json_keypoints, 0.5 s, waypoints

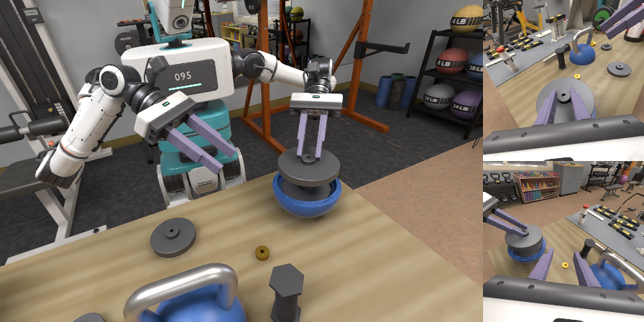R 513 34 236, 52 63 -57, 77 -64 0, 50. L 468 254 163, 67 -46 -58, -56 -83 1, 33. Base. Camera 934 -21 506, -81 18 -55, 27 96 -9
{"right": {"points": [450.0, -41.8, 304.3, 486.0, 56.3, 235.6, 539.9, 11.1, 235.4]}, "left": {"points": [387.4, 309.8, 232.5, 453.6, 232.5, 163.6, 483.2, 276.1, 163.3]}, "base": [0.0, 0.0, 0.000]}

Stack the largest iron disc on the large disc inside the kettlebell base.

{"right": {"points": [449.5, -42.1, 304.6, 485.5, 56.0, 236.0, 539.4, 10.9, 235.8]}, "left": {"points": [386.5, 310.0, 203.8, 462.6, 246.0, 135.8, 473.8, 262.6, 135.7]}, "base": [-0.1, 0.0, 0.000]}
